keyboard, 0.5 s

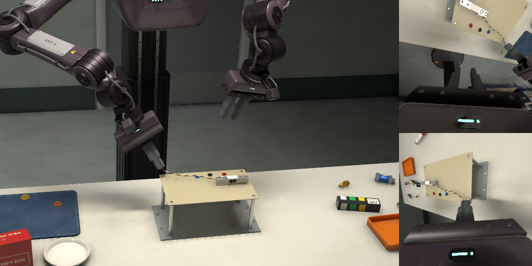R -47 872 1388, 54 83 -13, -82 49 -28, 0. L 122 776 1488, -36 92 15, -86 -26 -44, 24. Camera 1006, 3 49 87, 100 -6 0

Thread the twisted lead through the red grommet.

R> d33 r4 w82 i8 q4 l8 L> a46 f54 s20 i6 q2 j13
